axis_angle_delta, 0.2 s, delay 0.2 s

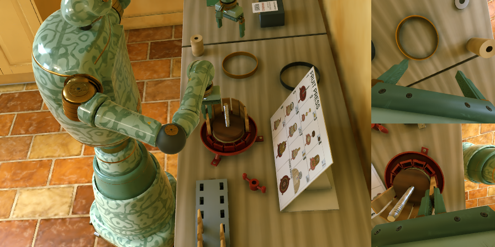R 417 -74 162, 0 0 -100, -100 -5 0, 7. L 496 421 152, 0 0 -100, -79 62 0, 110. Base. Camera 603 -1290 1489, -15 66 -74, 99 7 -13

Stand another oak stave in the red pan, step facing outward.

right position: 0.1 0.0 -1.0; rotation: 0.54 0.84 -0.01 0.2; gripper: 0.0
left position: 0.0 0.0 0.0
base: 0.0 0.0 0.0
